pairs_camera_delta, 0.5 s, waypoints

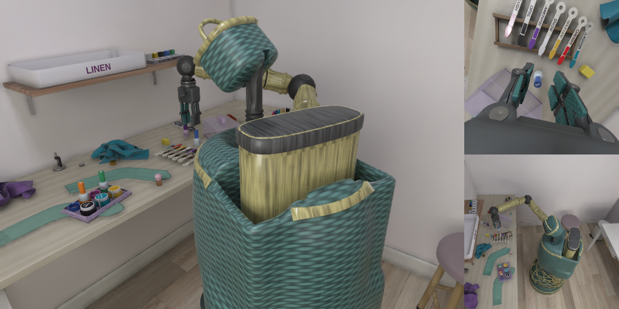R -180 -149 1471, 2 92 38, -85 -19 49, 40. Base. Camera 597, -4 -91 -42

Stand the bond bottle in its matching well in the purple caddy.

position x=+17 y=+6 z=+30 rotation rx=+2.1 ry=-0.7 rz=-1.7 | base forward=+0 left=+0 turn_left=+0.0
